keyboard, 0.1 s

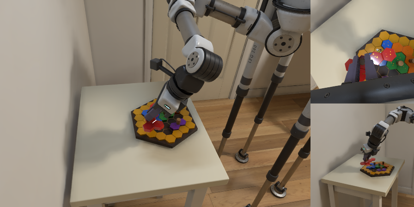R 5 449 499, -52 84 16, 29 0 96, 12. Camera 1390, 3 63 77, 100 -4 0

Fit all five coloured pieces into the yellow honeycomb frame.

> d6 w5 i1 e4 x12
